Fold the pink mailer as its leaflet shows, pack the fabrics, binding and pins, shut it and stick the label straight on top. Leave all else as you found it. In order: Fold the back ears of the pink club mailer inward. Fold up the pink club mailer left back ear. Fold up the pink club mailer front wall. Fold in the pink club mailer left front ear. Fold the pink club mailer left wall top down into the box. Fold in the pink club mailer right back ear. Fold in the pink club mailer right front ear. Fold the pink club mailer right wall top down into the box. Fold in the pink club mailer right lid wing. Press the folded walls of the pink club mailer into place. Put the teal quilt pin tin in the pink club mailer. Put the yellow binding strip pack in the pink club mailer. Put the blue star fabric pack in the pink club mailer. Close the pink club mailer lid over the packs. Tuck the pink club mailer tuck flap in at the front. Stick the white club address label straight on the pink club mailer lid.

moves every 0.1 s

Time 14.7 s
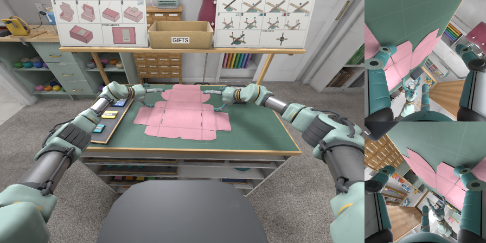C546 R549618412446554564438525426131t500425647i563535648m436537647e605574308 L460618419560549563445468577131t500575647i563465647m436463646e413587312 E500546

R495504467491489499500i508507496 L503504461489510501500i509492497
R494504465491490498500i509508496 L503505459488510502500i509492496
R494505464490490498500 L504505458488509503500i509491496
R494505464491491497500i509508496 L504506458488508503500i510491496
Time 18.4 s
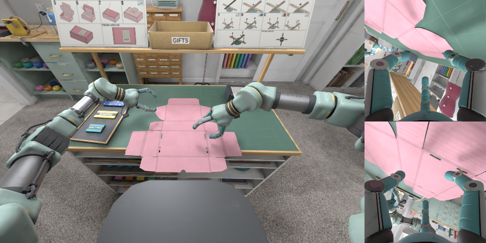C546 R526615351446583518482509402090t500446647i545526647m455526647e617555303 L461615393577557529437573525079t500551647i540477646m461477646e401584306 E500546

R488498478500497497500t500504500i496498500m504498500 L495507512484483488500t500497499i497502500m502501500
R487499477500497497500t500504500i496498500m504498500 L495508511483483488500t500493500i490506499m510506499
R488500478500497497500t500504500i496498500m504498500 L494509510483484488500t500495500i498501500m502501500
R487501478499496497500t500504500i496497500m504498500 L495514510485485489500t500494500i496503500m505503500
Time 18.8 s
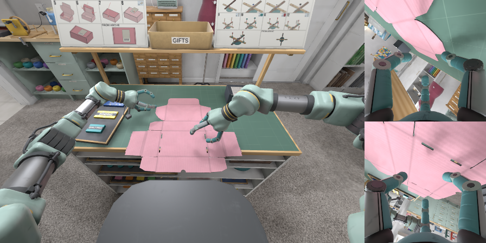C546 R523615345448584516485509402081t500450647i542524647m458524647e615554304 L460618396579553533444583501068t500546646i535480646m465480646e403587307 E500546

R488502479499496497500t500504500 L496517509487487490500t500499500i504498500m496498500
R492501484t500507499i492495499m509495499 L498515506491491494500i503498500m497498500
Rt500514497i483490496m517490496 L498508503
R499499496t500501500i501501500m499500500
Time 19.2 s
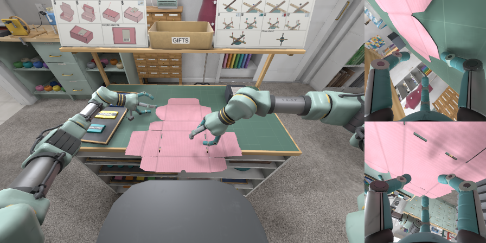C546 R520616340450586514488509401055t500462645i530517645m470517645e614554305 L459623399579550536452587484073t500544646i538478646m461478646e407589307 E500546

L500499499500499500500
Rt500493501
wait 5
R501499499
hold
hold
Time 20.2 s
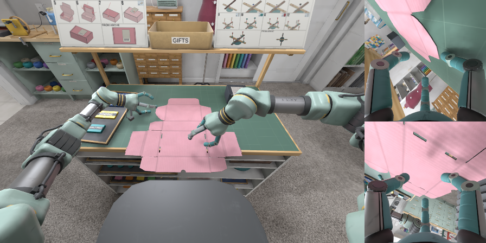C546 R520616340450586514488509401073t500455646i539523647m461522647e614554305 L459623399579550536452587484073t500544646i539478646m461477646e406589307 E500546

R500499499
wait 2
R496500493500499499500t500502500i497498499m503498499
R492502486500498498500t500509499i489493498m511494498
R489504480500496498500t500505500i496497500m504498500
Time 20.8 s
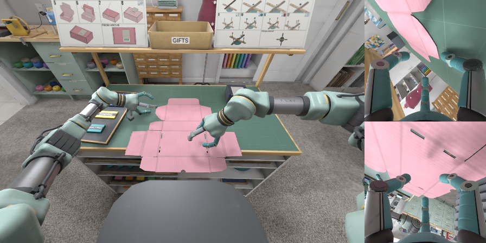C546 R519617337451586513490509401062t500460646i533519646m467519646e613554306 L459623399579550536452586484073t500544646i539478646m461477646e406589307 E500546

R489505478500496497500t500505499i494497499m506497499
R489505478500496497500t500514497i484491495m517491495
R489505478500496497500t500504501i497499501m503498501
R489505478500496497500t500499501m498501501e488498509
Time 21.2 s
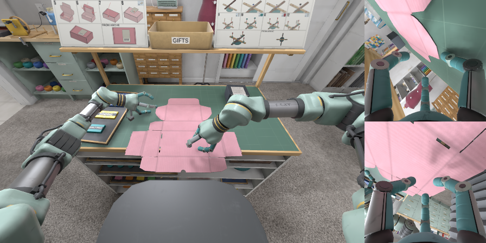C546 R515619330453588511495509401043t500468646i525515645m475514645e610554308 L459623399579550536452587484073t500544646i539478646m461477646e406589307 E500546

R489506478500496497500t500502501i498499501m502499501
R489506478500497497500t500502501i500500501m499500501
R489508479500497497500t500505499i494496498m506497499
R488515477500497498500t500501501i501500501m499501501
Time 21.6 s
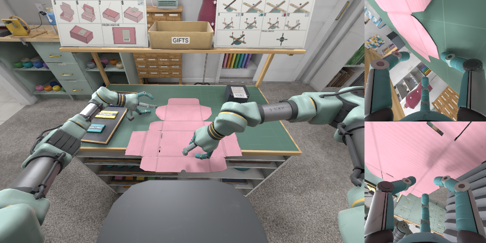C546 R511621324456589509499509400041t500470646i524514646m476514646e606554311 L459623399579550536452587484073t500544646i539478646m461477646e407589307 E500546

R487523478
R490524483500499499500m498501501
R495521490i501501500
R499516496
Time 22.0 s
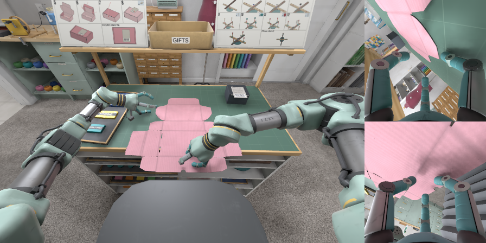C546 R508629319457590508500509400044t500470647i526515647m474515647e602559313 L459623399579550536452587484073t500544646i539478646m461477646e407589307 E500546

R500514498
R500514499
R500514499 L501498498
R500510499
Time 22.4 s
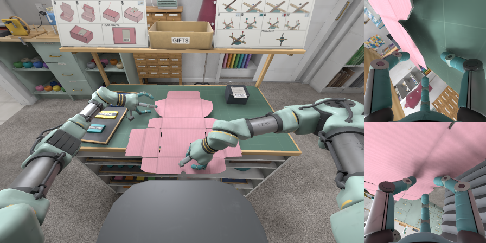C546 R508633319457590508500509400043t500470647i525514646m474515647e602563313 L459623399579550536452587484073t500544646i539478646m461477646e406589307 E500546

Ri502501501 L503498499
L513498501
Rt500500499 L525498503
L535498505
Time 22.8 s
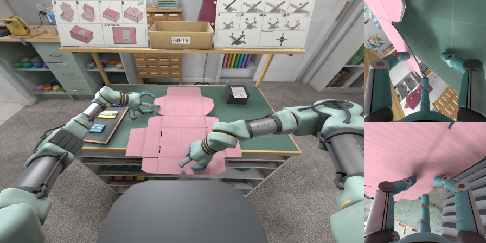C546 R508634319457590508500509400043t500470647i525514646m474515647e602564313 L462623400579550536453587484073t500544646i539478646m461477646e408589308 E500546

Ri502502501 L539498506
Ri503502501 L540498506
L538498505
Ri503500501 L527498503
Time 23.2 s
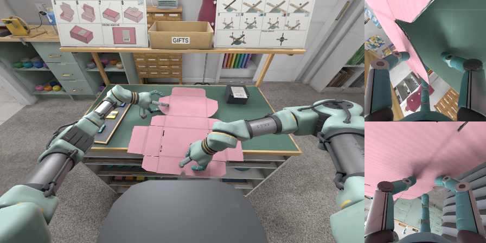C546 R508634318457590508500509400044t500470646i526517647m474515647e602564313 L476623403579550536452587484074t500544646i538478646m459477647e415590312 E500546

Lm502501500
Li501499501m503501500
Ri502498501
hold
Ri502497500 Lm503502500
Lm504502500
R500496500i502497500
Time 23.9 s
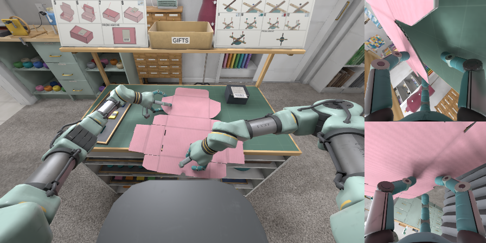C546 R508634319457590508500509400044t500470646i527516647m474515647e602564313 L478623403579550536452587484074t500544646i539478647m460477647e417590312 E500546

R500491499i501497500e501492501
R500485499e501488501 L501499498
R500481499e502486501
R502480507499500497500t500498501i501501500m498501500e495479504 Lm499500500
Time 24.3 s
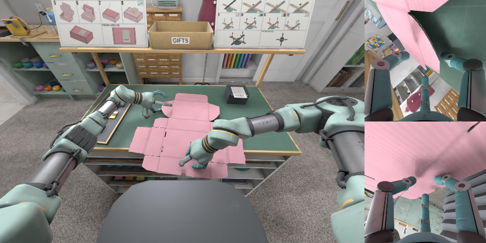C546 R508631318457590508500509400044t500470646i527514647m474515647e602561313 L478623403579550536452587484073t500545646i539477647m463478647e417590312 E500546

R504479521498502491500i501502500e485470510 Lm498499500
R508480535496503485500t500496500i502503500m497502500
R511486543496504481500
R514492548495505480500t500496500i503503500m496502500
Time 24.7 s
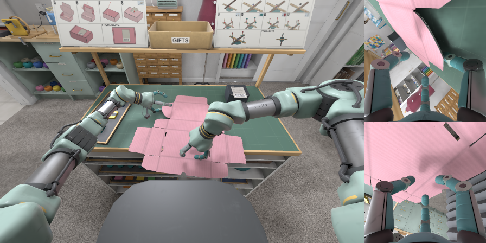C546 R511625328469595506499506400050t500466647i529516647m472517647e596550316 L478623403579550536452587484074t500545646i539477647m461478647e417590312 E500546

R516496549495505480500
R515502547496504482500t500498500i502502500
R514512540497503486500
R510519529498502490500t500499500
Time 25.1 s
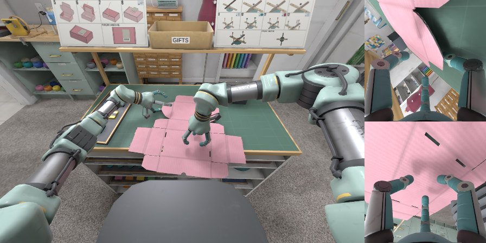C546 R516626343490599502495501400056t500464647i531518647m469518647e585544320 L478623403579550536452587484074t500545646i539477647m461478647e417590312 E500546

R507522516
R503520506
R501518501 Lt500501501
R500515500i501500500 L505497499500502500500
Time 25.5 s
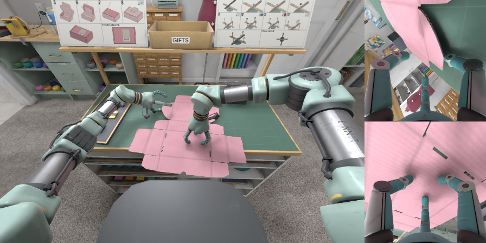C546 R518632348495600500493500400057t500463647i531519646m469518647e582547322 L478623403579550536452587484075t500546647i539477647m461478647e417590312 E500546

R500514499 L512498499500504500500
L520499501500506500500t500498500
Ri501499503 L524500501500507500500t500497499
Rm499500500 L522493492507514500500
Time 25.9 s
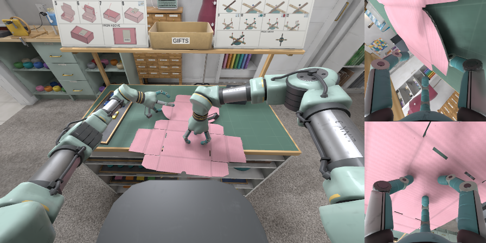C546 R518632349496600501493501400057t500464646i531519644m469518646e581548323 L483623404581550532452587487075t500546647i539477647m461478647e423588316 E500546

L514483476520525500500t500497499
Ri502498504 L505472462529532501500
Rt500498501 L500466455531534502500
L497465453528533503500
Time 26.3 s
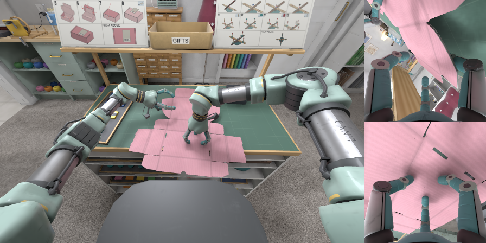C546 R518632349497600501493501400057t500464646i531520645m468518646e580548323 L486617396587545520452586518074t500545646i539477647m461478647e419588314 E500546

Ri502498505 L496469453525532502500
L495473454524530502500e480494495
Ri503498504 L495478456523528500500
Rt500498500i503498504 L494481459522526500500t500497500
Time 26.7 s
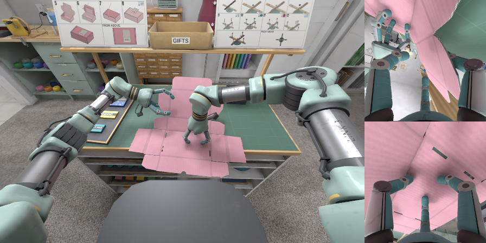C546 R518632349497600500493500400057t500463647i531519646m468518646e580548323 L485607379590544500466571562075t500546646i539477647m461478647e410586312 E500546

Ri503498504 L494486460522525499500
L495490468518520499500t500496500
Ri503498504 L498495479
L503501501498499500500
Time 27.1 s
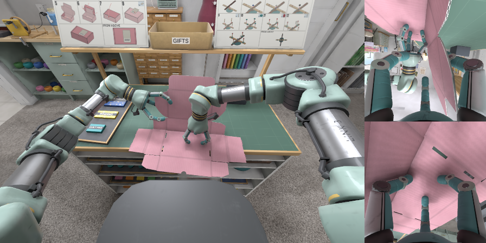C546 R518632349498600500493500400058t500462647i532518646m468518646e580548323 L483603367589544488483555582075t500546647i539477647m461478647e405585309 E500546

Ri504498504 L508508527483484501500t500496500
L511519543475473503500
Rt500500501 L512532548474469506500
L509534538480473507500
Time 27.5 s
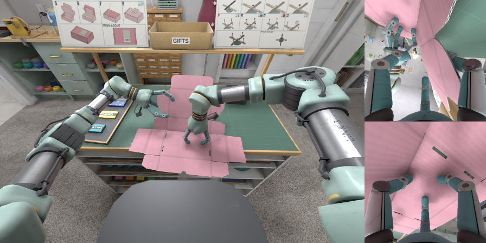C546 R518632349498600500493500400058t500462647i532518646m468518646e580548323 L485608378589545498466569563073t500543647i539477647m461478647e411586312 E500546

Rt500501500i504499505 L506524523488483506500
L502512511
Lt500500499
Lt500501500
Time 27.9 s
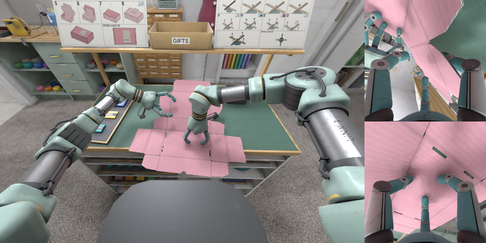C546 R518632349498600500493500400057t500463647i531518647m468518646e580547323 L486614384587550506454573550072t500542647i539477647m461478647e414587313 E500546

Ri505499504
Lt500502500
hold
L501499501
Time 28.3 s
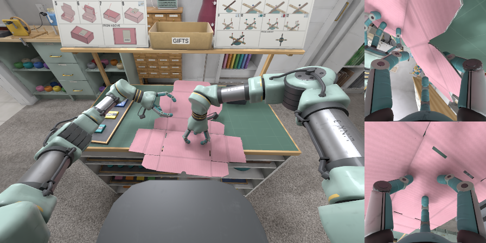C546 R518632349498600500493499400057t500463647i531518647m468518646e579547323 L486614384586550506454573550074t500544646i539477647m461478647e414587313 E500546

L502500502
hold
Ri506500503
hold
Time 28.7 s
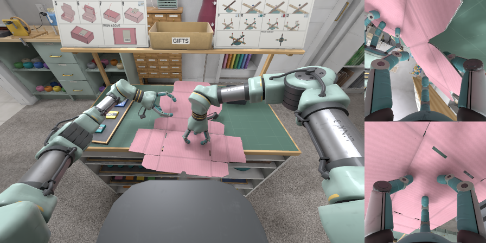C546 R518632349498600500493499400057t500463647i532518647m468518646e580547323 L486615384586550506454573550074t500545646i539477647m461478647e415587314 E500546

hold
R502515500 L490511490503501500500
L478524481506502500500t500500501
R502515499 L468535473508503501500
R501515499 L467534471509504501500
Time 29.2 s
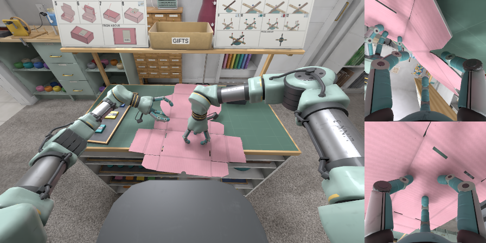C546 R518632349498600500493499400058t500463647i532519646m468518646e579548323 L481621380586550507455571555074t500545647i539477647m461478647e409591309 E500546

L473518474
L480499477
L489483480
L495476479499500502500t500500499
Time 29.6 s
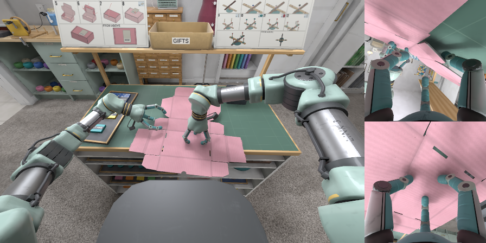C546 R518632349498600500493499400058t500463647i532519646m468518646e580548323 L473624372586550508456567559074t500545647i539477647m461478647e400595301 E500546

L502475477498499504500
L508476476497499506500t500499499
L515479478497499508500
L521483482497499509500
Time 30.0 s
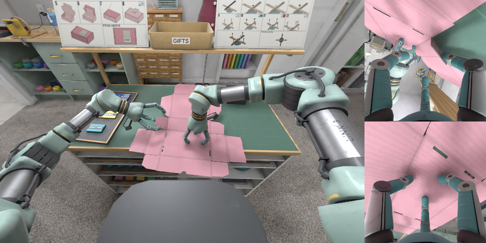C546 R518632349498600500493499400058t500463647i532519646m468518646e580548323 L475616364583555508451566557075t500547646i539477647m461478647e394591298 E500546

L526487488497498509500t500497500
L530491495497498509500
L531495500497498507500
Ri505499504 L531499505497499504500t500498500e524501517
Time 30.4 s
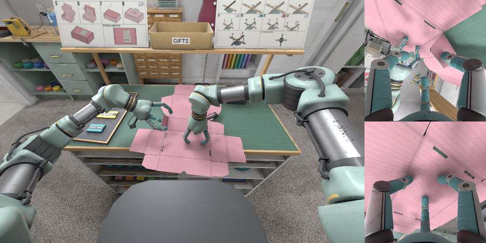C546 R518632349498600500493499400058t500463647i532519646m468518646e580548324 L482613362578562508444563554074t500545646i539477647m461478647e396588302 E500546

L529503508498499501500e525505515
L528507511498499500500
L526510512498498500500
L522513513t500501500
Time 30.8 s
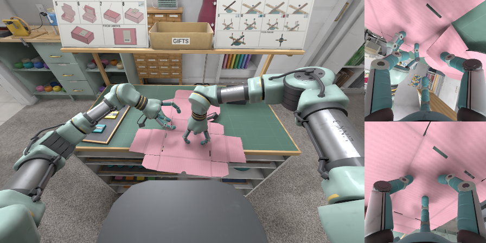C546 R518632349498600500493499400058t500463647i532519646m468518646e579548324 L492615365576564507442563552073t500543646i539477647m461478647e404589307 E500546

L517514512499498500500
L513514510499499500500
L509511506
L504505503t500501500
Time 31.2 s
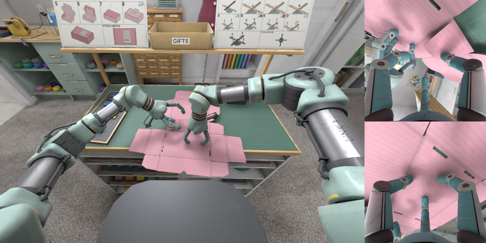C546 R518632349498600500493499400058t500463647i532519646m468518646e579548324 L497619368576564507441564550073t500544646i539477647m461478647e409591309 E500546

L492492495501501500500
L479481487502502500500
Ri505498505 L464479486503502499500t500502501
L456486490503503499500
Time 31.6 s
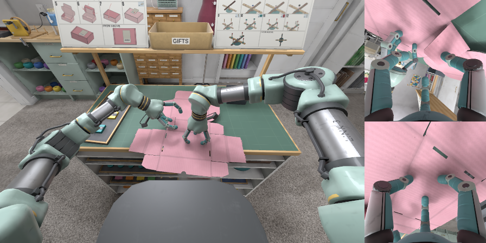C546 R518632349498600500493499400058t500463647i532519646m468518646e579548323 L491616365576564507442563552074t500545647i539477647m461478647e404589307 E500546

L460498500
L470505508t500499500
L483507509
hold
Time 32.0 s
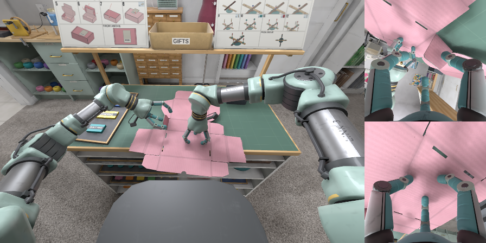C546 R518632349498600499493499400057t500463647i532518647m468518646e579548324 L481615366577563507444562554074t500546647i539477647m461478647e398588304 E500546

Ri506499504 L498501502501500500500
hold
hold
hold
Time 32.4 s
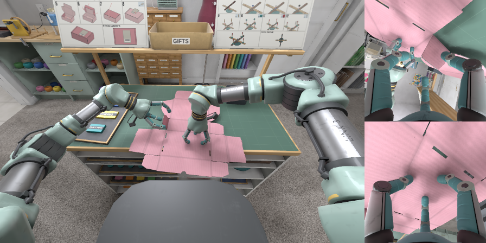C546 R518632349498600499493499400058t500463647i532518647m468518646e579548324 L479616367577563507444562555074t500545647i539477647m461478647e398588303 E500546

R502518499 L482494493507506502500
R502519499i506499503 L464490484514512504500
L455488471519517506500
L463491459520518506500
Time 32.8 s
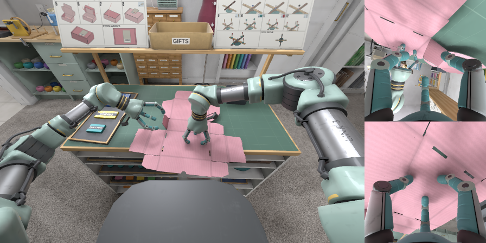C546 R518633349498600500493499400058t500463647i532519646m468518646e579548324 L470614363576565508448553567074t500545647i539477647m461478647e390586299 E500546

Ri506499504 L486496450520518506500
L509500444519517505500
L525502441518517505500
L531503441518516505500
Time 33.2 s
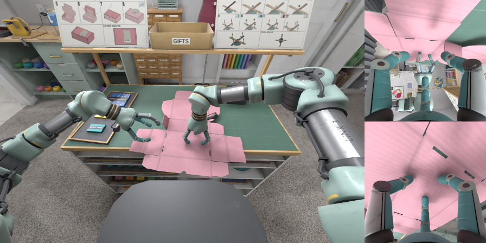C546 R518633349498600500493500400058t500463646i532519646m468518646e579548324 L469613345573568508460532586074t500545647i539477647m461478647e381585289 E500546

L533504441518516505500
Ri506499505 L533505441518516504500
L533507441517516504500
L533510443517516504500
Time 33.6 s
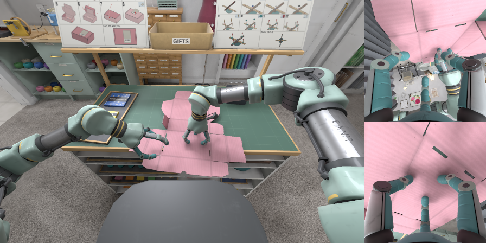C546 R518633349498600500493500400058t500463646i532519646m468518646e579548324 L479615326571570510476511596074t500545647i539477647m461478647e379587285 E500546

L534519449517515505500
L535529458516514504500
L535542473511510503500
L532547489
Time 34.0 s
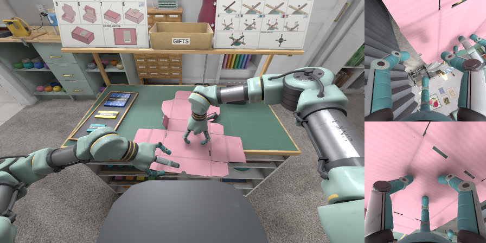C546 R518633349498600500493500400058t500463647i532519646m468518646e579548324 L490624311569572511491493599074t500545647i539477647m461478647e384595286 E500546

L523537508
L514519521
L506498522
L503484514
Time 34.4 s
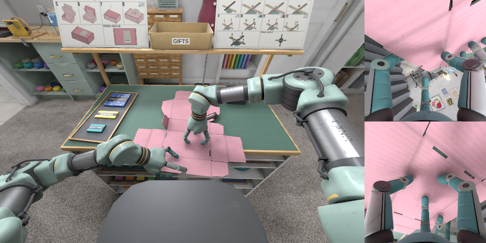C546 R518633349498600500493500400058t500463647i532519646m468518646e579548324 L496633314569572511493491599074t500545647i539477647m461478647e390601288 E500546

Rt500499500 L501478508
L501477506
L502477508
L502478510i498503499
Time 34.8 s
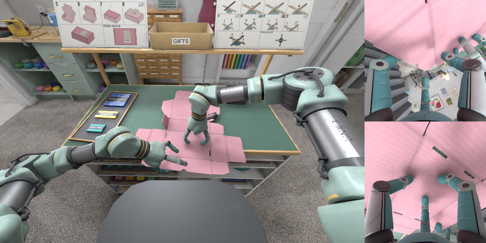C546 R518633349498600500493500400058t500463646i532518646m468518646e579548324 L496626317569572511493491599077t500545647i542474647m461478647e390598291 E500546

Rt500499501i506500506 L502483509i496504499
L501490506500500500500i495506499
Li494506499
Li493507499
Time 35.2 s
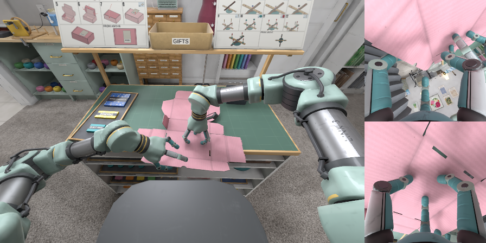C546 R518632349498600500493499400058t500463647i532518647m468518646e579548324 L497622319569572511493491599077t500545647i542474647m461478647e391596293 E500546

L500498502i493507499
Rt500500499 Li493507499
Li493508499
Ri507501504 Li492508499
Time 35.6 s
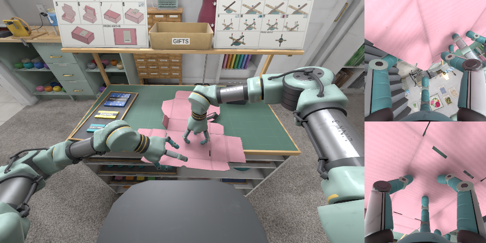C546 R518632349498600499493499400058t500463647i532518647m468518646e579548324 L497622319569571511493492599076t500545647i541475646m461478647e391596293 E500546

hold
L501496504i492508499
R502519499 L501489509501500498500
L501482514501500497500t500498499i496504499m502501499
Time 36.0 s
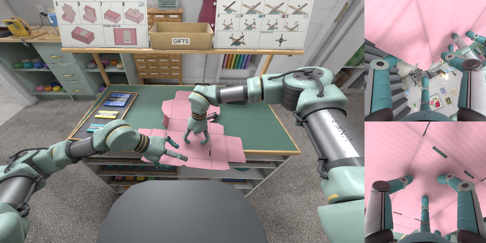C546 R518632349498600499493499400058t500463646i532518646m468518646e579548324 L496622319569571511493492599074t500545647i540477647m461478647e391595294 E500546

L501479519501500496500t500493499i492505499m508504499
L501481523501501496500t500488498i485509497m515509497
L501484527501501496500t500481496i475516493m523513493
L501488530501500496500t500488497i479514494m515509495
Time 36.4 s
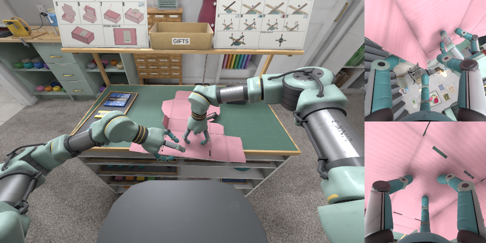C546 R518633349498600499493499400058t500463646i532518646m468518646e579548324 L497616324572568511493491599059t500536646i536477646m471483645e391593295 E500546

Ri507502504 L501492531502500496500t500507502i501502501m491495503e504495507
L501497530501500496500t500511503i508499503m486492505e503497505
Ri507502505 L501502528501500497500i511499503
L501507525501500497500t500501501i507502502m496498501
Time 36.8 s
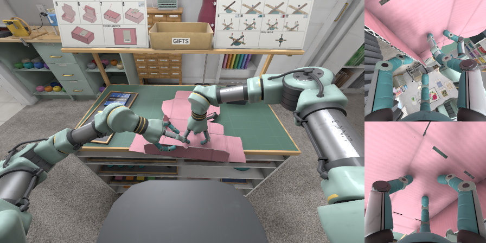C546 R518633349498600500493499400058t500463646i532519646m468518646e579548324 L497613335576565511493491599057t500537646i529478646m469482646e392592297 E500546

Rt500501500 L500509522i506503501
L500510518501499498500t500499500i501505500m502501500
L500510514501499498500i502504500m501500500
Rt500500501 L500508510i502505500
